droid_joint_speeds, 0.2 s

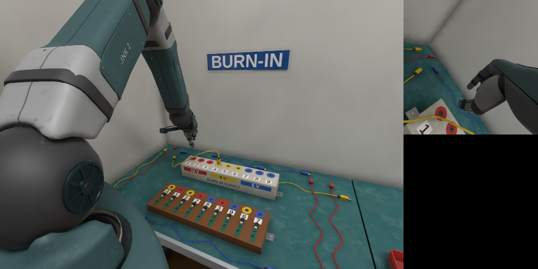R joints -33 46 106 -24 -4, 586 360 142, 25 11 -96, 77 58 27, 16, tips 15 25 124, 15 69 126, 6 44 74. Torso joints 713. Base. Camera 62 -236 508, 64 66 -39, 70 -71 -6

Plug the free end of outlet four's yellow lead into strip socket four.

[-0.09, 0.14, -0.23, 0.05, 0.75, 0.83, 0.000, 0.000, 0.000, 0.000, 0.000, 0.000, 0.000, 0.000, 0.000, 0.000, 0.000, 0.000, 0.00]
